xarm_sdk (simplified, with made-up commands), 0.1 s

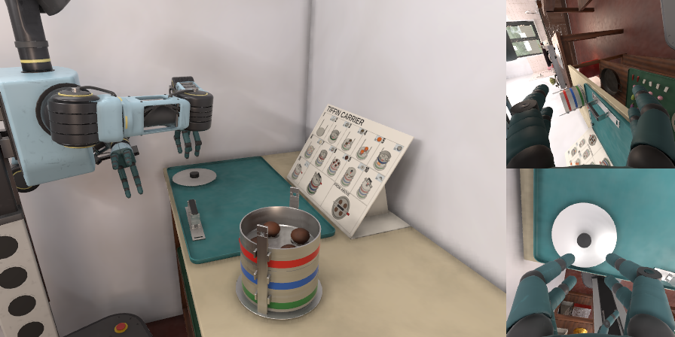R 456 82 119, -1 -1 -100, -8 -100 1, 42, tips 19 -29 131, 19 29 131, -19 29 131, -19 -29 131. L 218 7 107, -20 -89 -42, 27 36 -89, 112, tips 19 66 131, 19 -66 131, -19 -66 131, -19 66 131. Base. Camera -61 -971 523, 56 74 -38, 79 -61 -1
right.set_servo_cartesian([456.2, 82.3, 118.7, 179.6, 0.6, -4.6])
right.set_gripper_position(317)
right.move_thumb(18.8, -29.1, 130.7)
right.move_index(18.6, 28.8, 131.1)
right.move_middle(-18.6, 28.8, 131.0)
right.move_ring(-18.6, -29.4, 130.6)
left.set_servo_cartesian([217.8, 6.7, 106.9, -115.2, 9.7, 162.8])
left.set_gripper_position(850)
left.move_thumb(18.6, 66.1, 131.0)
left.move_index(18.6, -66.1, 131.0)
left.move_middle(-18.6, -66.0, 131.1)
left.move_ring(-18.6, 66.1, 131.0)
base.move(0.0, 0.0, 0.0)

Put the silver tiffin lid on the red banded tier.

right.set_servo_cartesian([459.9, 96.4, 79.1, 180.2, -0.2, -4.2])
right.set_gripper_position(315)
right.move_index(18.6, 28.8, 131.0)
right.move_middle(-18.6, 28.8, 130.9)
right.move_ring(-18.6, -29.5, 130.5)
left.set_servo_cartesian([217.8, 6.4, 107.0, -115.2, 9.7, 162.8])
left.move_middle(-18.6, -66.1, 131.0)
